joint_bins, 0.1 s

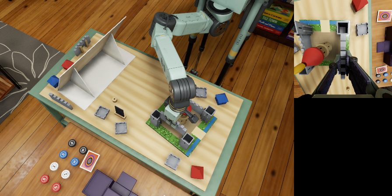R joints 26 112 -85 73 -71 100 -37, 794 135 169, 1 0 -100, 100 -5 1, 11. Torso joints 599. Base. Camera 1126 258 985, -38 -29 -88, -61 79 0

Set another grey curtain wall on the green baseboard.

128 128 127 129 128 128 128 1 128 128 128 128
